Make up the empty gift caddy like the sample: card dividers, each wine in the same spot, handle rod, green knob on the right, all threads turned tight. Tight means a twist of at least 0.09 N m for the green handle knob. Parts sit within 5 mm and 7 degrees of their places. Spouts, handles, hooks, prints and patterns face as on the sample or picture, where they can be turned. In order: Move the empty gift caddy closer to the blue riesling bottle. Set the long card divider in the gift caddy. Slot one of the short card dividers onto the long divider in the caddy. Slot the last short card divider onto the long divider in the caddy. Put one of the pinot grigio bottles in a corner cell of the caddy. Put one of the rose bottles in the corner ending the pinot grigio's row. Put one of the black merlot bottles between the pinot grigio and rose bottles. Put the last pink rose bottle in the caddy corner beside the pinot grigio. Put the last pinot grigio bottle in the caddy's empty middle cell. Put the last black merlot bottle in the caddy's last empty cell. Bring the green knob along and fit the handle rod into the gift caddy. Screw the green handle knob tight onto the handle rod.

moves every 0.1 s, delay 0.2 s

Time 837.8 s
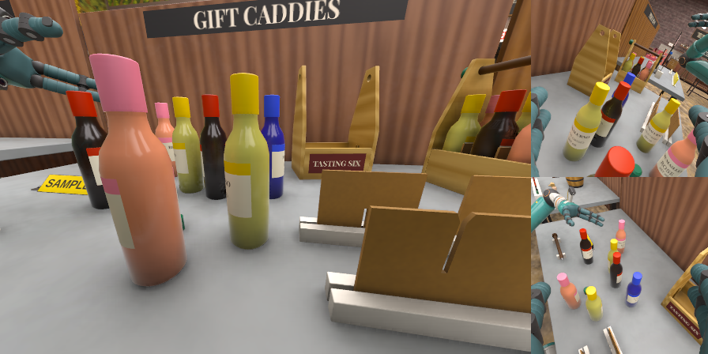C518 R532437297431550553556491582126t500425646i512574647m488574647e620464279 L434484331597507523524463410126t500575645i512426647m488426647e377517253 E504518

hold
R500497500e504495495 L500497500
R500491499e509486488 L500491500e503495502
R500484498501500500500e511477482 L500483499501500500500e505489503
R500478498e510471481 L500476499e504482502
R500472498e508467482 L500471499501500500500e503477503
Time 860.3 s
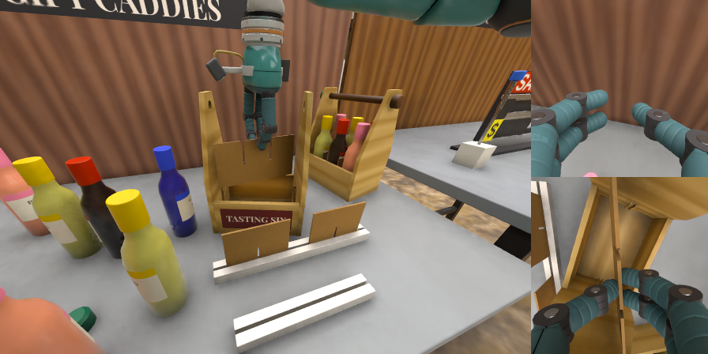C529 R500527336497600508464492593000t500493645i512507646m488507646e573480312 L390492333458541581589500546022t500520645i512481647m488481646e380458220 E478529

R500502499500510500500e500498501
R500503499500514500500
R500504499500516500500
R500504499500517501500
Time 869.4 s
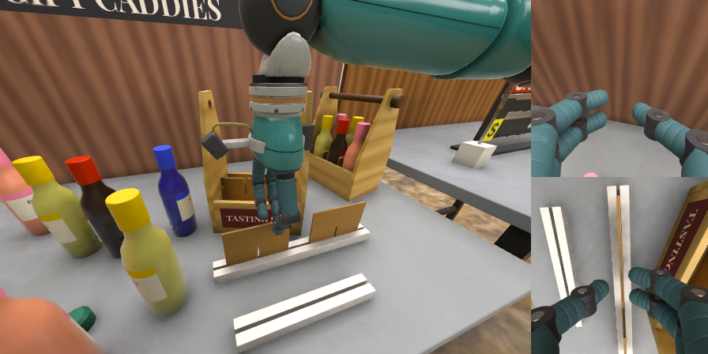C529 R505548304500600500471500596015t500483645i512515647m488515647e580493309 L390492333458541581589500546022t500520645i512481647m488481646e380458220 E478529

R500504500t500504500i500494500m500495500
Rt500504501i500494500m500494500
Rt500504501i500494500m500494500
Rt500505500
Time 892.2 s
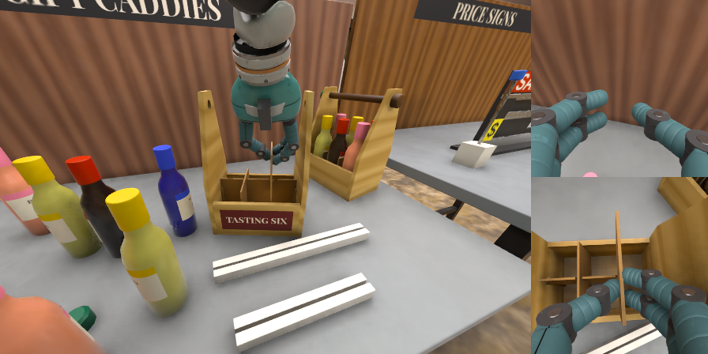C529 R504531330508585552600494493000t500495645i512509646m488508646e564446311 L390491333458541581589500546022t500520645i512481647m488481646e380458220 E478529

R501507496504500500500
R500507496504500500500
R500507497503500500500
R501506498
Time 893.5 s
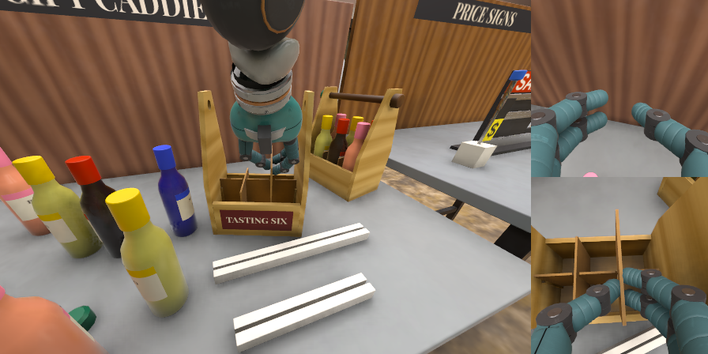C529 R504535327508580559600495493000t500495645i512509646m488509646e560450311 L390491333458541581589500546022t500520645i512481647m488481646e380458220 E478529

R501518501
R500518501
R500518501t500518490i500484492m500483491
R501516500e494507501
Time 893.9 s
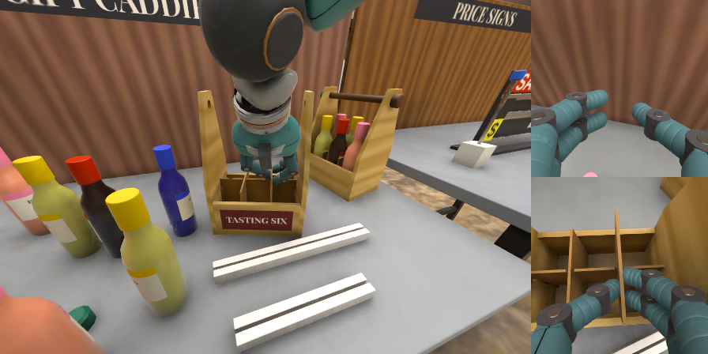C529 R504542328508580559600495493000t500495645i512509646m488508646e558454312 L390491333458541581589500546022t500520645i512481647m488481646e380458220 E478529

R501514500e495506500
R501511500
R500509499
R501508499
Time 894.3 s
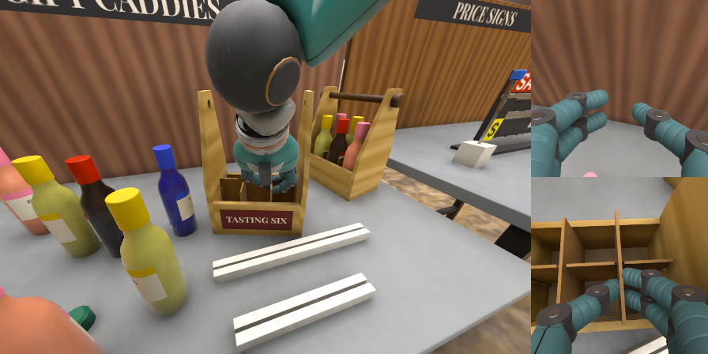C529 R504547328508580559600495493000t500494645i512509646m488508646e557457312 L390491333458541581589500546022t500520645i512481647m488481646e380457220 E478529

R501506499
hold
hold
R500500500500500500500
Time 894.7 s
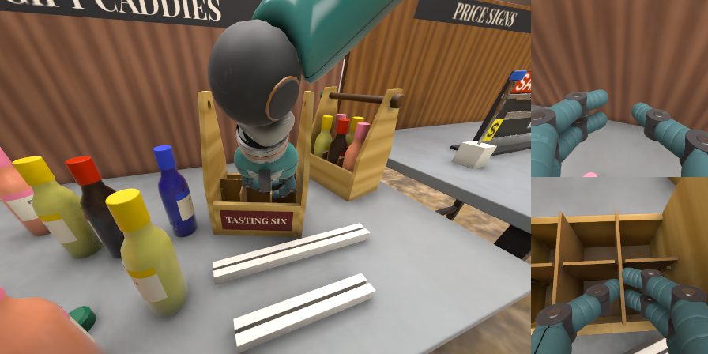C529 R504549328508580559600495493000t500494645i512509646m488508646e556458313 L390492333458541581589500546022t500520645i512481647m488481646e380458220 E478529

hold
hold
hold
Rt500511495i500490496m500489495
Rt500502499i500498499m500498499
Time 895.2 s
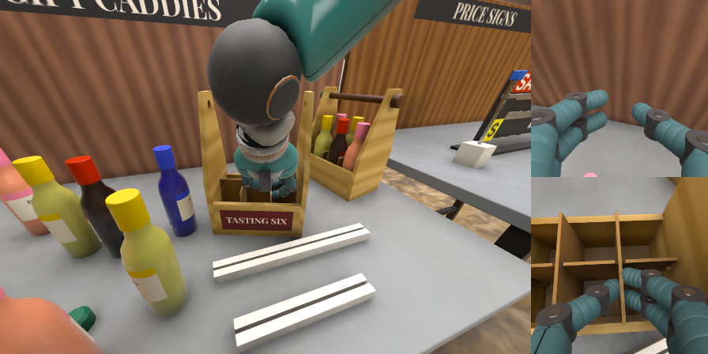C529 R504548328508580560600495493000t500494645i512509646m488509646e556457312 L390491333458541581589500546022t500520645i512481647m488481646e380458220 E478529

Rt500499500i500501500m500501500
Rt500498500i500502500m500502500
Rt500497500i500503500m500503500
Rt500496500i500504500m500504500
Ri500503500m500503500
Rt500496500i500501500m500501500
Rt500497500
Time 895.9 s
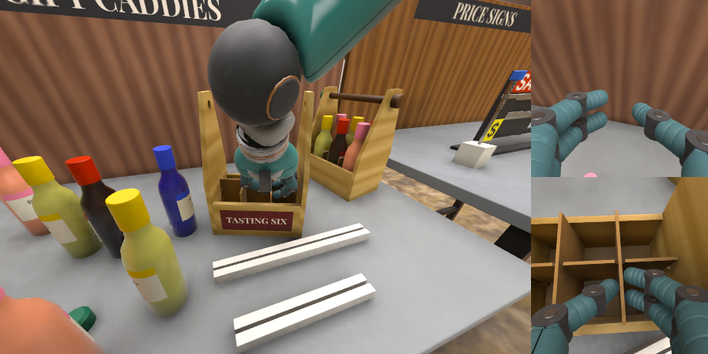C529 R504548328508580559600495493006t500489646i512513646m488513646e556457312 L390491333458541581589500546022t500520645i512481647m488481646e380458220 E478529

hold
R500500500
R500497499t500499500
R500491499499500500500
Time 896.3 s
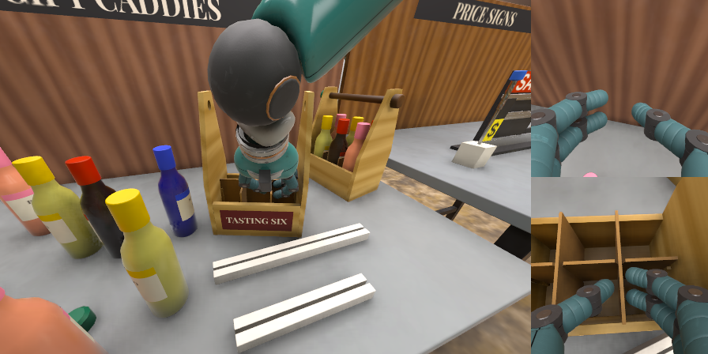C529 R504548328508580559600495493010t500486646i512514646m488513646e556458312 L390491333458541581589500546022t500520645i512481647m488481646e380458220 E478529

R500482498
R500476498
R500476498
R500480498
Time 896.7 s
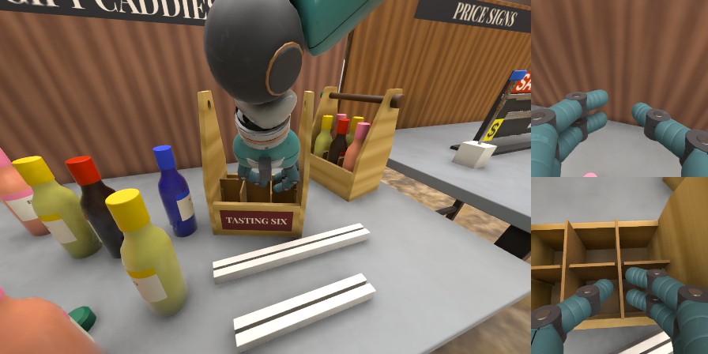C529 R504541327508581559600495493011t500485646i512514646m488513646e558452312 L390491333458541581589500546022t500520645i512481647m488481646e380458220 E478529

R500486499
R500492500
R500496500
hold
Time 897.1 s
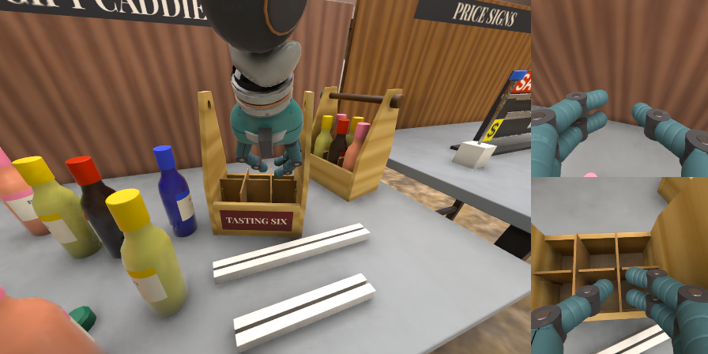C529 R504535326508581559600495493011t500485646i512514646m488513646e560448311 L390492333458541581589500546022t500520645i512481647m488481646e380458220 E478529

hold
R500501500 E501500
E515500
E541500
E569500
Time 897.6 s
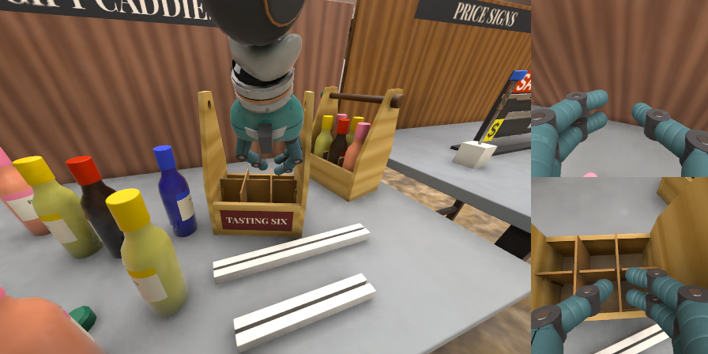C529 R506534326509581559600495492011t500485646i512514646m488513646e561448310 L391492334459541581589500545022t500520645i512481647m488481646e380458222 E479529

E584500
E576500
E549500
hold
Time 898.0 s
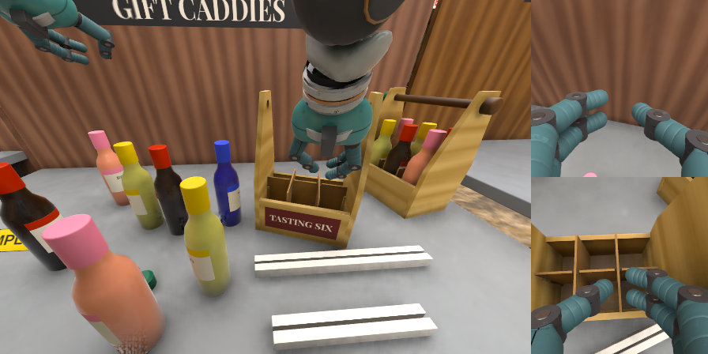C529 R535534320526581553592495462011t500485646i512514646m488513646e583448288 L429492363486541590599500515022t500520645i512481647m488481646e384458259 E497529

hold
hold
hold
hold
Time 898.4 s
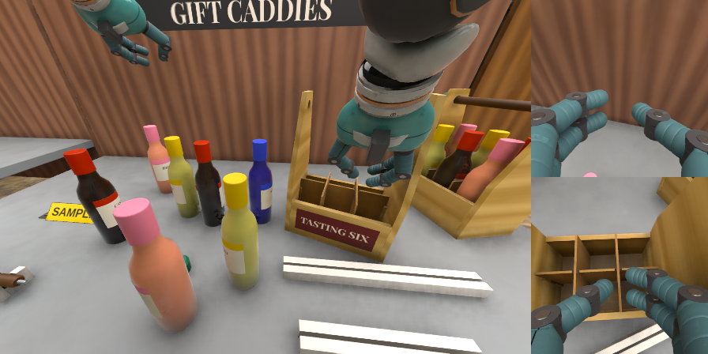C529 R543534317531581551589495454011t500485646i512514646m488513646e588448281 L440492369493541591600500507022t500520645i512481647m488481646e387458269 E502529

hold
R498500495t500495500i500505500m500505500
R494500489t500486500i500513500m500514500
R487499482500502500500t500479500i500521500m500521500
R482498476500505500500t500483500i500518500m500518500
R477497475500509500500
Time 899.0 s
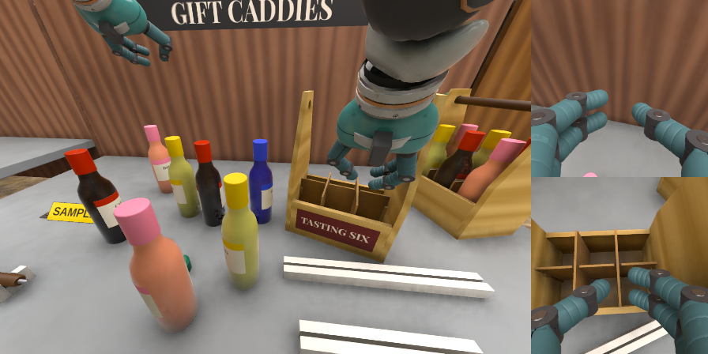C529 R541534314531581551589495454028t500476646i512522646m488522647e585448282 L440492369493541591600500507022t500520645i512481647m488481646e386458269 E502529

R476495477499515501500
R478491482500521503500t500498500
R481489486502525505500
R484488487504527508500
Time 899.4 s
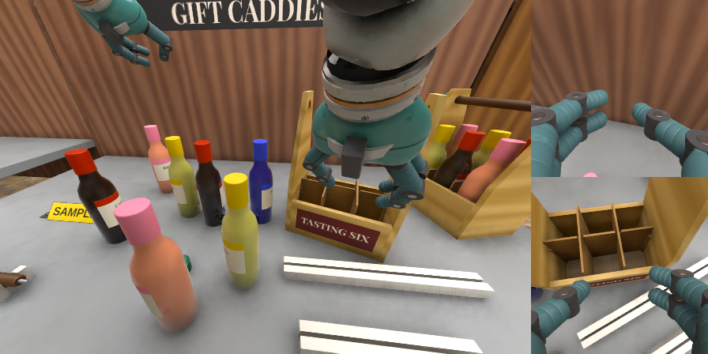C529 R531533303538581544579496439055t500463646i512536646m488536647e572449285 L440492369493541591600500507022t500520645i512481647m488481646e387458269 E502529

R486487487505527511500
R487486486506527513500
R488486486506527514500
R488487487505527514500
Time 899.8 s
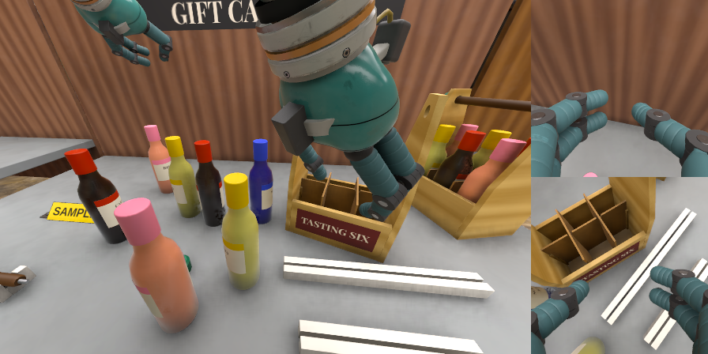C529 R524527297542585533548510413056t500462646i512536646m488536647e568449286 L440492369493541591600500507022t500520645i512481647m488481646e387458269 E502529

R487487487503527513500e503494498
R487487489500527512500e503494498
R488488492499526511500e504496499
R489491496498526510500e505500500
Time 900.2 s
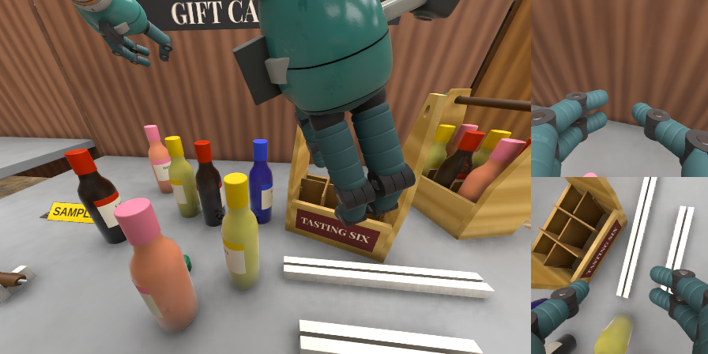C529 R518521291535591523506522403057t500462646i512536646m488536647e569447285 L440492369493541591600500507022t500520645i512481647m488481646e387458269 E502529

R489492501498526510500e506501500
R489494506498526510500e508502499
R490496508498526510500
R490495509499526510500
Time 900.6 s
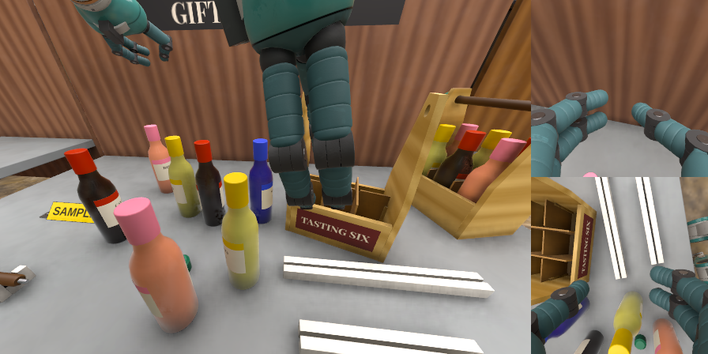C529 R513517289526596508465517408057t500462646i512536646m488536647e572447285 L440491369494541591600500507022t500520645i512481647m488481646e387457269 E502529

R491496509499526509500
R491496509498526508500
R490496510497526508500
R490496510494526505500
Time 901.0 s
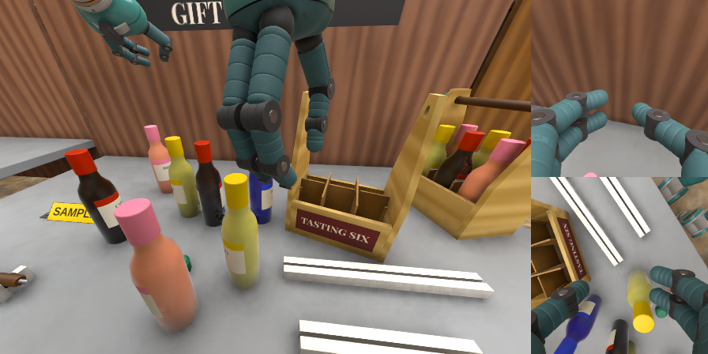C529 R508515294511599497426506433057t500462646i512536646m488536647e575449285 L440492369493541591600500507022t500520645i512481647m488481646e387458269 E502529

R490496510491527502500e495502502
R489496509489527500500e490502502
R489496510488527498500e488505503
R490496510488527497500e486505503
